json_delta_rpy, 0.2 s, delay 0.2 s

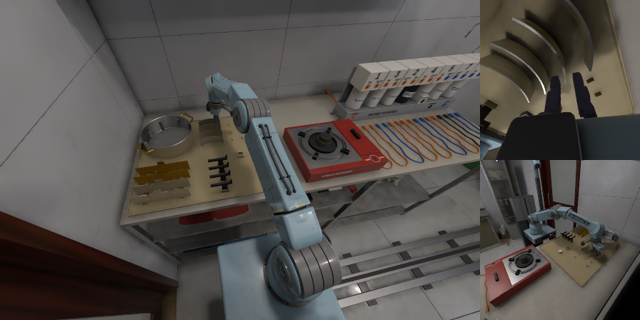R 761 139 73, 5 11 -99, 92 -38 0, 19. Base. Head -12 51. Camera 15 169 648, 62 -13 -77, -21 -98 0

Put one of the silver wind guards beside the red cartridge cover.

{"arm": {"position": {"x": 1.5, "y": -0.6, "z": -13.3}}}
